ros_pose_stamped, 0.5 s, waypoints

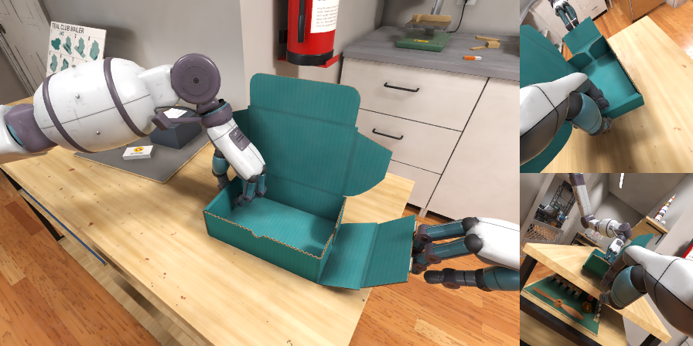R 633 -321 45, 0 57 -82, 0 82 57, 12, tips 21 42 153, 30 74 154, 6 74 154. L 649 56 38, -1 25 -97, -6 97 25, 5, tips 21 -46 152, 30 -69 153, 6 -72 153. Base. Camera 298 -211 441, 68 39 -62, 47 -88 -3
right_pose: {position: {x: 0.6334, y: -0.3206, z: 0.0450}, orientation: {x: 0.000, y: 0.955, z: 0.298, w: 0.002}}
right_gripper: {position: 0.0116}
right_thumb: {thumb_x: 0.0211, thumb_y: 0.0418, thumb_z: 0.1534}
right_index: {index_x: 0.0300, index_y: 0.0739, index_z: 0.1544}
right_middle: {middle_x: 0.0058, middle_y: 0.0737, middle_z: 0.1541}
left_pose: {position: {x: 0.6487, y: 0.0558, z: 0.0378}, orientation: {x: -0.031, y: 0.992, z: 0.125, w: 0.001}}
left_gripper: {position: 0.0047}
left_thumb: {thumb_x: 0.0209, thumb_y: -0.0456, thumb_z: 0.1524}
left_index: {index_x: 0.0298, index_y: -0.0695, index_z: 0.1527}
left_middle: {middle_x: 0.0059, middle_y: -0.0719, middle_z: 0.1528}
base: {forward: 0.0000, left: 0.0000, turn_left: 0.000}

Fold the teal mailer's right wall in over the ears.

right_pose: {position: {x: 0.6341, y: -0.2907, z: 0.0715}, orientation: {x: 0.000, y: 0.947, z: 0.320, w: 0.003}}
right_gripper: {position: 0.0119}
right_thumb: {thumb_x: 0.0211, thumb_y: 0.0414, thumb_z: 0.1527}
right_index: {index_x: 0.0300, index_y: 0.0741, index_z: 0.1545}
right_middle: {middle_x: 0.0058, middle_y: 0.0749, middle_z: 0.1553}
left_pose: {position: {x: 0.6485, y: 0.0568, z: 0.0309}, orientation: {x: -0.031, y: 0.991, z: 0.128, w: -0.001}}
left_gripper: {position: 0.0000}
left_thumb: {thumb_x: 0.0249, thumb_y: -0.0698, thumb_z: 0.1433}
left_index: {index_x: 0.0293, index_y: -0.0580, index_z: 0.1484}
left_middle: {middle_x: 0.0062, middle_y: -0.0655, middle_z: 0.1504}
